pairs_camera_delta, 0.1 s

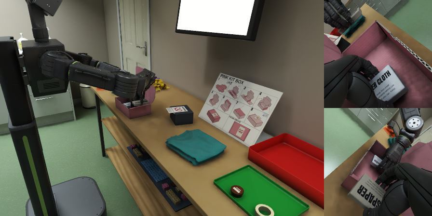R -132 -38 1350, 0 92 40, -45 -35 82, 45, tips 13 9 104, 18 67 105, 3 67 105, -11 67 102, -23 63 92. L -217 -27 1547, 0 92 39, -58 -32 75, 51, tips 13 -7 105, 17 -70 105, 3 -70 105, -10 -70 103, -24 -88 86. Base. Camera 1379, 0 -92 -40

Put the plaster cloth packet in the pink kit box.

R: position x=-1 y=-2 z=+4 rotation rx=-0.1 ry=-0.5 rz=-0.5 grip=-15 thumb thumb_x=+0 thumb_y=+13 thumb_z=-1 index index_x=+0 index_y=-6 index_z=+0 middle middle_x=+0 middle_y=-4 middle_z=+0 ring ring_x=+0 ring_y=-2 ring_z=+0 little little_x=+0 little_y=+1 little_z=+0 | L: position x=+0 y=+11 z=+5 rotation rx=+0.2 ry=+0.0 rz=-0.2 grip=-15 thumb thumb_x=+0 thumb_y=-12 thumb_z=+0 index index_x=+0 index_y=+7 index_z=+0 middle middle_x=+0 middle_y=+3 middle_z=-1 ring ring_x=+0 ring_y=+2 ring_z=+0 little little_x=+0 little_y=-1 little_z=+0 | base forward=+0 left=+0 turn_left=+0.0
